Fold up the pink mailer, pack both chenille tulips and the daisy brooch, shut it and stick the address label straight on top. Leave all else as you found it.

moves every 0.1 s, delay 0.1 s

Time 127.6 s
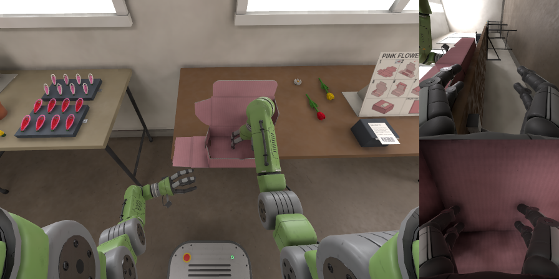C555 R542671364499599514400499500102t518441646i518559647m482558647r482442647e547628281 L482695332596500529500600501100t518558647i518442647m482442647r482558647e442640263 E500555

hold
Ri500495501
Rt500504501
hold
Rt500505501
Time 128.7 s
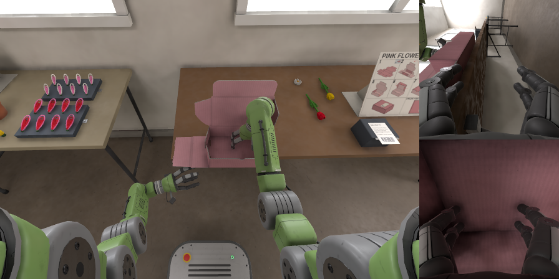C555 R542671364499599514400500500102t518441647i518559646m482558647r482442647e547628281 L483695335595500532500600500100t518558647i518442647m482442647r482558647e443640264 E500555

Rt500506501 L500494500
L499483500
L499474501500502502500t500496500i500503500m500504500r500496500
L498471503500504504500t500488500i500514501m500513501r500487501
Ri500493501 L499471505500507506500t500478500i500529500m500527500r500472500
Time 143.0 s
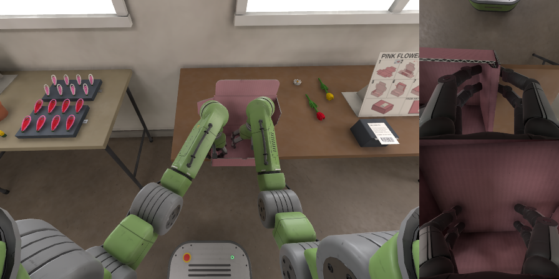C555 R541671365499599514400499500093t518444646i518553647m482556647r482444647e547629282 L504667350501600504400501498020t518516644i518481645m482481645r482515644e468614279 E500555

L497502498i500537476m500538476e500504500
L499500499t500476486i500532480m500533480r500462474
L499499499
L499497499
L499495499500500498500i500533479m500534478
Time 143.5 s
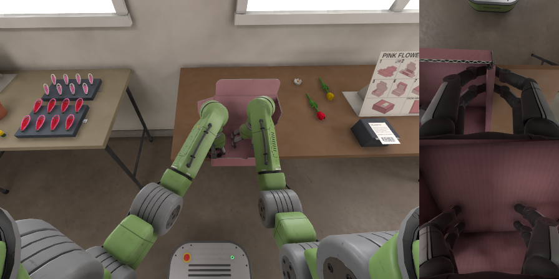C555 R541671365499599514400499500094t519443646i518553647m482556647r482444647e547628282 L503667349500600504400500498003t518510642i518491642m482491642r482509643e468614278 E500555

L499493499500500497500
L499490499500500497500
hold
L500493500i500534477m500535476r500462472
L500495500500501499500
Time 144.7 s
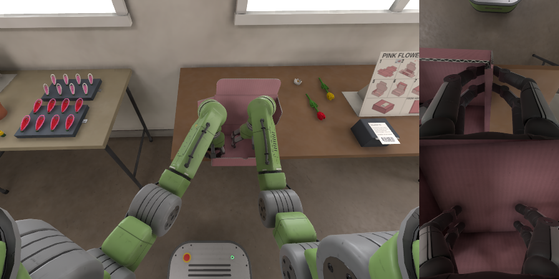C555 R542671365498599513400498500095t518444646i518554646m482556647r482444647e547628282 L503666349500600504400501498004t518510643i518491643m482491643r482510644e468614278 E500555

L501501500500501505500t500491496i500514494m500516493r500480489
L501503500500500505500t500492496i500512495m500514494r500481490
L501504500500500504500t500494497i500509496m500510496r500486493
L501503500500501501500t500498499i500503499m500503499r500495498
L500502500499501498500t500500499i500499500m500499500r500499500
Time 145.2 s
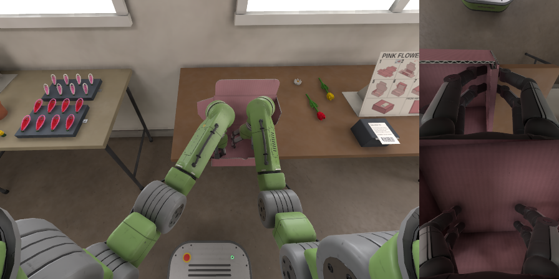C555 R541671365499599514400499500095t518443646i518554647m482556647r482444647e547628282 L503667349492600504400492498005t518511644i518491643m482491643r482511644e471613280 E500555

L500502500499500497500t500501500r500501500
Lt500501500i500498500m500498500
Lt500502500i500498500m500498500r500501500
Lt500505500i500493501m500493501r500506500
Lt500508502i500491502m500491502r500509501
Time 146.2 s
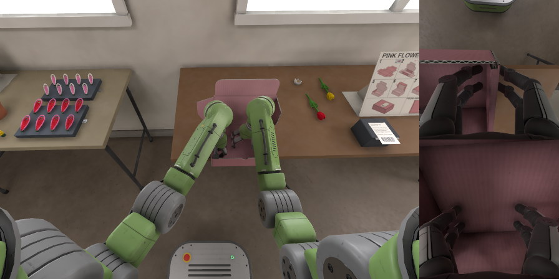C555 R541671364499599514400499500095t518444646i518554647m482556647r482444647e547628282 L503667349495600503400495498023t518520646i518481646m482481646r482519646e470613279 E500555

R500492498 Lt500496501i500502502m500503501r500497501
R499488499t500499500i500502499m500502499r500498499 Lt500497501i500501502m500502502r500498502
R499489499 L499499500t500495500i500504500m500504500r500496500
R501493500 L499499509t500494500i500506500m500505500r500495500
R503498503500499499500i500501500 L499499519t500495500i500506500m500506500r500494500
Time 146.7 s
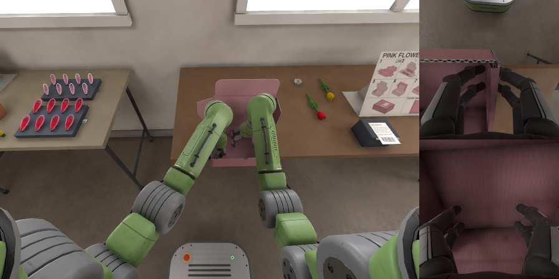C555 R541667364499599514400499500099t518442646i518557646m482558647r482442646e547627281 L503667349495600503400495498012t518514647i518486647m482486647r482514647e470613279 E500555

R504500504 L499499524t500494500i500505500m500505500
R503501504 L499500525t500499500i500501500m500500499r500494500
R503501503501499500500 L499500524t500495498i500505498m500507497r500495498
R503501503 L499499522t500490495i500513494m500515493r500489494
R502506502 L499499514t500485493i500520490m500523490r500483491
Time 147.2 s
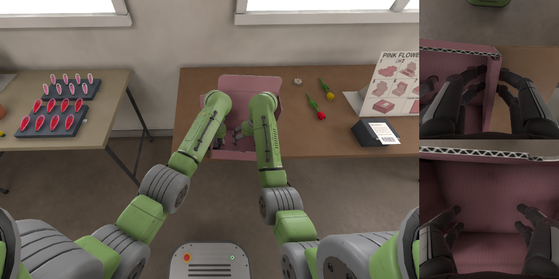C555 R543667366500599515400500499100t518442646i518558646m482558646r482442646e547627283 L503667361495600503400495498006t518512648i518489647m482487647r482509647e473609289 E500555

R500511500500499499500 Lt500484492i500520490m500524489r500483491
R500515499 L499500499r500482491
R499514499 Lm500521490
R500511498 L500499499
hold
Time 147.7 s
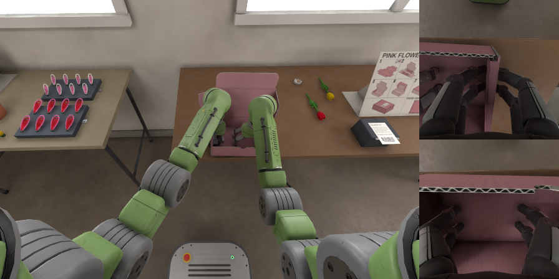C555 R544671367499599515400500497101t518442646i518559646m482558646r482442646e547628283 L503668364495600503400495498004t518510647i518490646m482489647r482509646e473609292 E500555

hold
Lt500489495i500515493m500516493r500486493
Rt500500501i500499502 Lt500496498i500505498m500506498r500495498
Lt500501500i500499500m500499500r500501500
Ri500498502 L500499500t500501500i500499500m500499500r500501500
L500499500t500501500i500498500m500498500r500501500
Lt500502500i500498500m500498500r500502500
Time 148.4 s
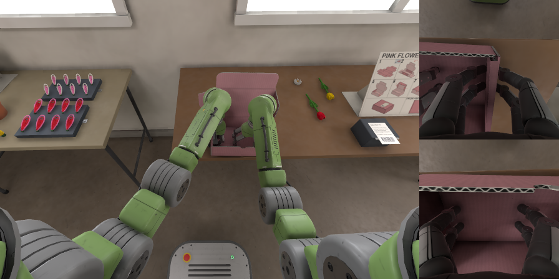C555 R544671368499599514400500497101t518442647i518559646m482558646r482442646e548628284 L503667365495600503400495498008t518512647i518488647m482487647r482511647e474608293 E500555

Ri500498502 Lt500503499i500497499m500497499r500503499
Rt500501500
Lt500501500i500498500m500499500r500502500
hold
Lt500503500i500496500m500497500r500504500
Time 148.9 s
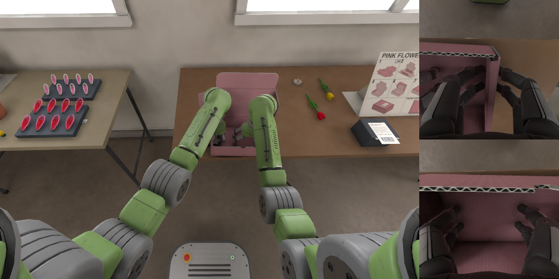C555 R544671368499599514400499497101t518442646i518559647m482558646r482442646e548628284 L503667365495600503400495498014t518515647i518485646m482484647r482515646e474608293 E500555

Li500497500r500503500
Lm500498500r500503500
Ri500497502
L500499500t500502500i500497500m500497500r500503500
Rt501500501 L500494500500500499500t500502500
L499487499500501498500
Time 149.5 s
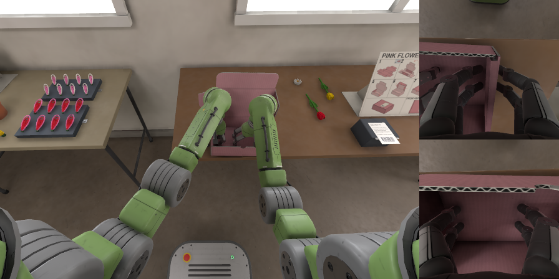C555 R544671368499599514400499497101t518442646i518559647m482558646r482442646e548628284 L503667364495600503400495498022t518519646i518481646m482481647r482519646e474608293 E500555

Ri500497501 L499473497500501496500m500499500
L499461496500501493500t500503500i500497500m500497500r500503500
Ri500497501 L499454496499500491500
L498456497497496490500
Rt500501500i500497501 L498469500494488487500
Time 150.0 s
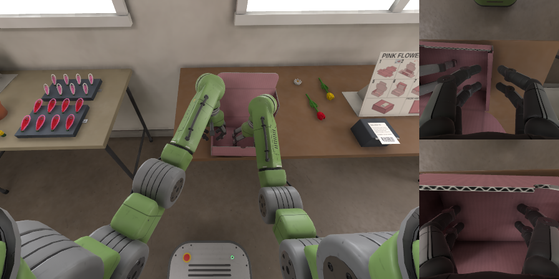C555 R544671368499599514400500497101t519442647i518558647m482558646r482442646e548628285 L503650363506600504400506499029t518522646i518478646m482478647r482522646e471603291 E500555

L498484503491479483500
L498492505488475481500
Re499504495 L498492506488474481500e483496505
R500511498 L498493505489474481500
L498493504489474481500
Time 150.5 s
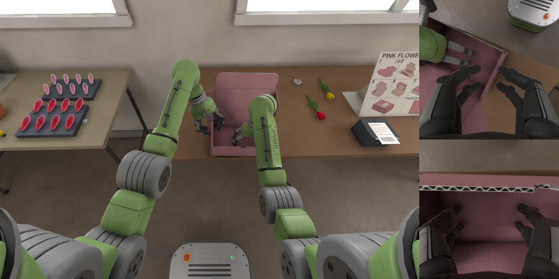C555 R544671368499599514400500497101t519442646i518558646m482558646r482442646e548627284 L503642364535593496414531459030t518523646i518477646m482477647r482523646e464597293 E500555

L498494504489474481500
Ri500496501 L498494504489474481500
Rt499501500 L498495504489475481500
Rt499502500 L499496504488476481500
Rt499502501i500496502 L501502505484479481500
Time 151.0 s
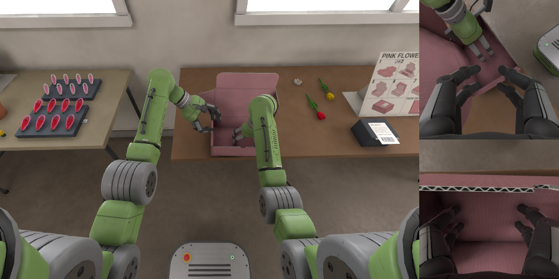C555 R544671368499599514400500497101t518441646i518558646m482558646r482442646e548627284 L503638366565576502455541421030t518523646i518477646m482477647r482523646e456599289 E500555

L504508506480482481500
L505513507478485480500
Rt500502501 L505515507478485480500
L505517507478486480500
L505518506479487481500
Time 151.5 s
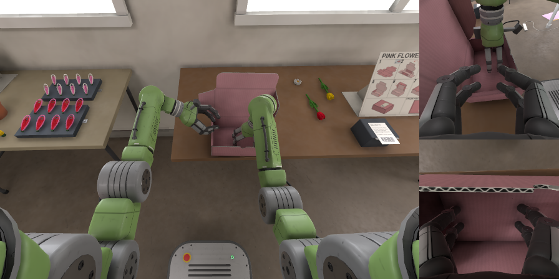C555 R544671368499599514400500497101t518441647i518558646m482558646r482442646e548627284 L505642369586550503493516402030t518523646i518477646m482477647r482523646e451602291 E500555

L504519504486492487500
L502519502
L501519500500499499500
Rt500503500i500496502 L501518500
L501513499
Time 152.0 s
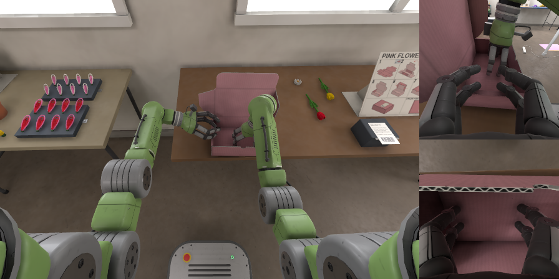C555 R544671368499599514400500497101t518441647i518558646m482558646r482442646e548627284 L506650371593537504504501400030t518523646i518477646m482477646r482523646e450606295 E500555

L500509498
L499497499498500499500
L498484499498500496500
L495471500500499494500
Rt501503501 L490463500501498494500t500503500i500497500m500497500r500504500
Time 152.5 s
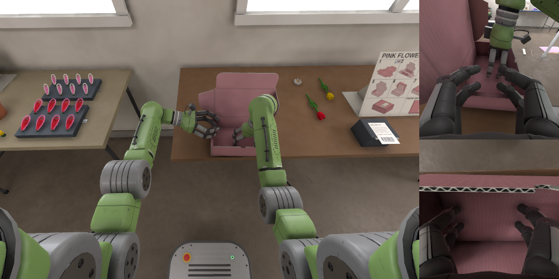C555 R544671368499599514400499497101t518442646i518559647m482558646r482442646e548627284 L506647371594534504505500400030t518523646i518477646m482477646r482523646e449606294 E500555

L483461499500497495500
L476460499500496495500t500503500i500497500
Rt500503501 L472460499500496495500t500506500i500494500m500494500r500505500
Ri500495502 L472460501501495495500t500505500m500495500
L477461507501495495500r500504500
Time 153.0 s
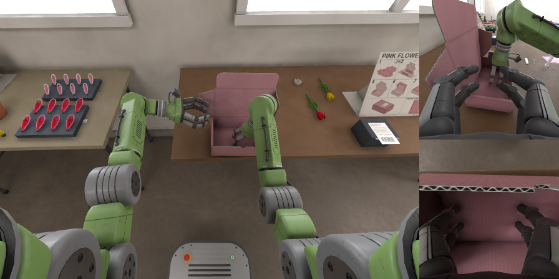C555 R544671368499599514400499497101t519442647i518558647m482558646r482442646e548627285 L495626371596525512512500401040t518528646i518472647m482472647r482528646e445602288 E500555

L483462515500496496500
L495468529499497498500
Ri500495501 L506475539499498499500
L513481544499498499500
L513482542499497500500
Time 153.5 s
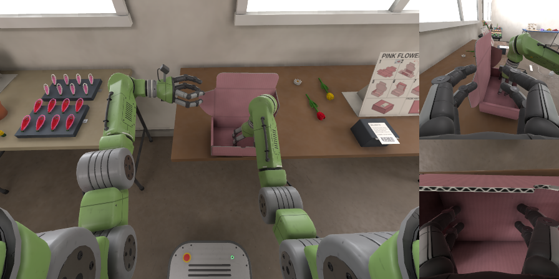C555 R544671368499599514400499497101t519442647i518558647m482558646r482442646e548627284 L491609383596521517518499402045t518531646i518470647m482469647r482531646e443595295 E500555

L509489527
L505496510
L502501501
Ri500495502
hold
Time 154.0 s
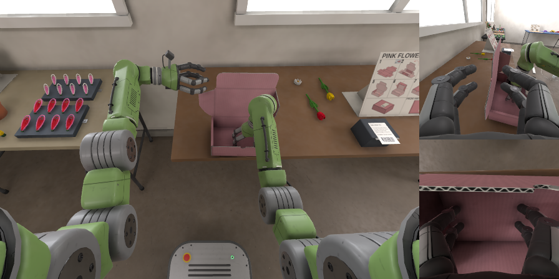C555 R544671368499599514400500497101t519442647i518558646m482558646r482442646e548627284 L494605392596521519520498402045t518531646i518469647m482469647r482531646e443590304 E500555

hold
Rt500504500 L501501501
L500501501
L500501501
hold
Ri500494502
hold
L504501501500501500500t500499500i500501500m500502500r500499500
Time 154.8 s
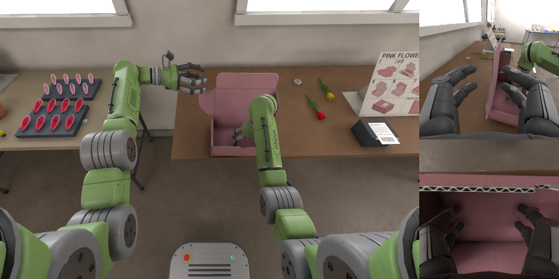C555 R544671368499599514400499497101t519442646i518559646m482558646r482442646e548627284 L493606393596521519520498402045t518531646i518469647m482469647r482531646e443590304 E500555

L510501501500502500500t500490498i500514497m500514497r500486497
Rt500504501e499504496 L514500501499503500500t500498500i500502500m500502500r500498500e505503506
L516499501499503500500t500499500i500501500m500501500r500499500e506504506
Re499505496 L516500501499502500500t500491498i500512497m500512497r500489497e506504506
Re499504496 L516500502499502500500t500499501i500501501m500501501r500499501e506503506
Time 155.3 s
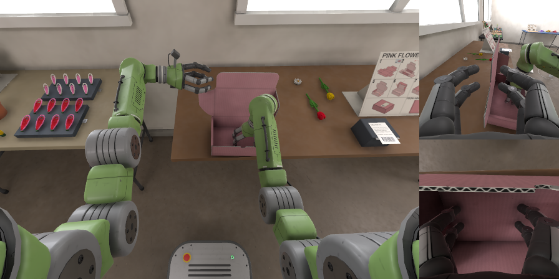C555 R544670368499599514400499497101t519442646i518559646m482558646r482442646e548627284 L499605393597521515516497401037t518527646i518474646m482474646r482526646e445590307 E500555

Ri500493502e499503496 L515500501t500497501i500503501m500503501r500497501e506504505
Rt499504501e499503496 L515501500500502500500t500501501i500500501m500500501r500501501e506505504
Re499503496 L515501500t500488497i500516495m500516495r500484495e506505503
Re499503496 L515500501500501500500t500498500i500501500m500502500r500499500e506504503
Re499503496 L512500500t500497500i500502501m500502501r500498501e505504502
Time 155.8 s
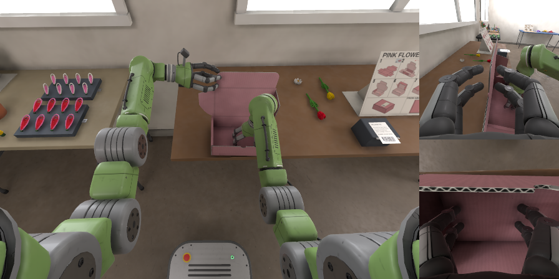C555 R544670367499599514400499497101t518442646i518558646m482558646r482442646e548626284 L507605393597521512513497401015t518517645i518486644m482486644r482515644e448592309 E500555

L506500500t500499502i500499503m500499503r500501503
hold
Rt500504501 Lt500496500i500504500m500504500r500496500
Lt500495500i500505500m500505500r500495500
Lt500495500i500505500m500505500r500495500
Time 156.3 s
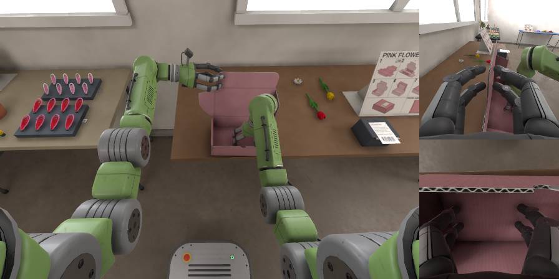C555 R544670368499599514400499497101t518442647i518558646m482558646r482442646e548626284 L509605393597521512513497401012t518514647i518487647m482487647r482514646e450593309 E500555

Lt500495500i500505500m500505500r500495500
Rt500505501i500493502 Lt500495500i500505500m500505500r500495500
Lt500495500i500505500m500505500r500495500
Lt500500499i500504500m500501500r500495500
Lt500489494i500516492m500517491r500485492
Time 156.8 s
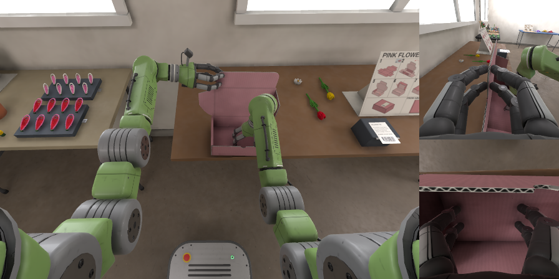C555 R544670368499599514400500497101t518442647i518558646m482558646r482442646e548626284 L509605393597521512513497401000t518509647i518492647m482491648r482508647e450593309 E500555

Lt500477486i500532478m500534477r500469479
Lt500467477i500543462m500545462r500457463
Lt500468478i500542464m500544463r500458465
Ri500492502 L500500499506500500500m500544464r500459466
L500501497518500502500t500469479r500459467
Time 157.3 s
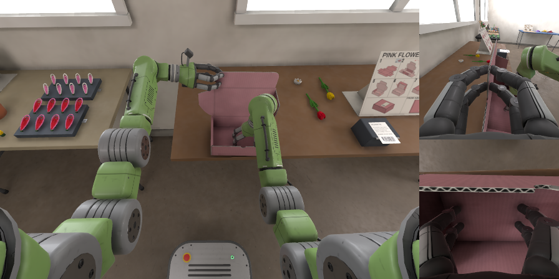C555 R544670368499599514400500497101t518442647i518559647m482558646r482442646e548626284 L509605393597521512513497401000t518507645i518495646m482493646r482505645e449593309 E500555

Rt500505501 L500502495528500504500
L500504495531500504500
L500506495532500504500t500471481r500458466
Rt501505501 L500507495532500505500
L500509495532500505500
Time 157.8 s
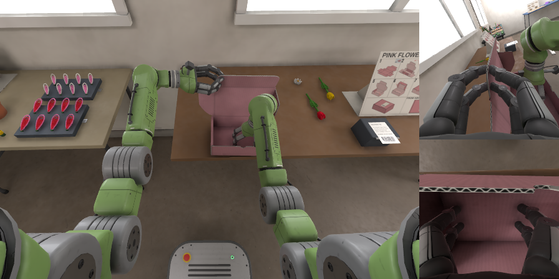C555 R544670368499599514400500497101t518442647i518559647m482558646r482442646e548626284 L509606391596518522512545411000t519504644i518492646m482495646r482507646e450603302 E500555

L500511495532500505500
L500513495532500505500t499473482m500541465r500456464
Ri500491502 L500514495532499506500
L500515495532499506500
L500515496532499506500
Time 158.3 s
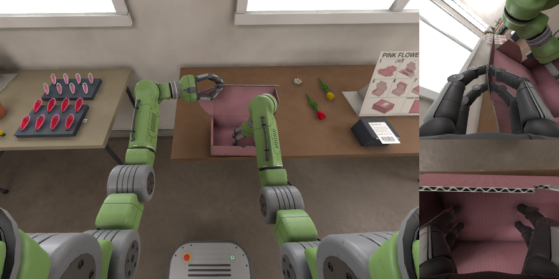C555 R544670368499599515400500497101t519442647i518558647m482558646r482442646e548626284 L509610388595509529508586449000t519504644i518492645m482495646r482507646e450613294 E500555

L500516497532498506500
L500516499531498506500
Rt500505500 L500516500531497506500
L500516502531497506500
L500516503532497505500t500474483i500544466m500542464r500456463
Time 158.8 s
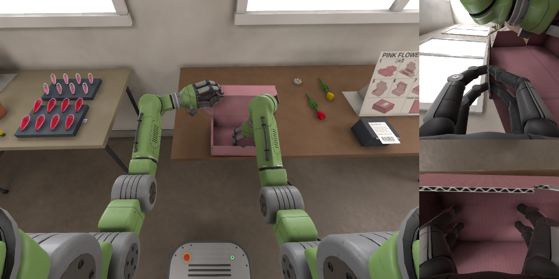C555 R544670368499599515400500497101t519442647i518558647m482558646r482442646e548626284 L509616386595498531501600502000t519504644i518493645m482495646r482507646e450621291 E500555

Rt500505501 L500516504531497505500
L500510503t500486493i500525487m500525485r500474485
L500501500495497500500t500499500i500501500m500501500r500499500
L500494498478497498500t500501500i500499500m500499500r500501500
L500491497471497497500t500501499i500499500m500499499r500501499
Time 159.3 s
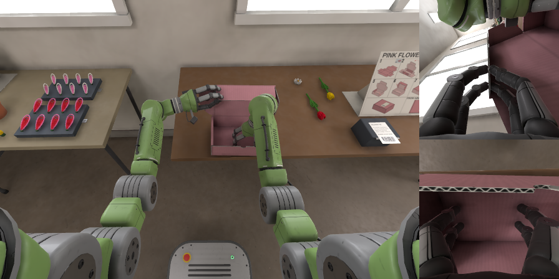C555 R544670368499599514400499497101t519441646i518558646m482558646r482442646e548626284 L509618386595495530497596526000t519506645i518491646m482493647r482508647e450624291 E500555

L500490497470498496500t500499499i500502499m500502498r500499499e500493492
Rt500506501e499508496 L498490498470499496500t500500499i500502500m500502499r500500499e500489497
L497490500471499496500t500505500i500497499m500496499r500506500
L496490500471499497500t500514501i500489500m500487499r500513500
L486490500473499497500t500509502i500493500m500492499r500507501
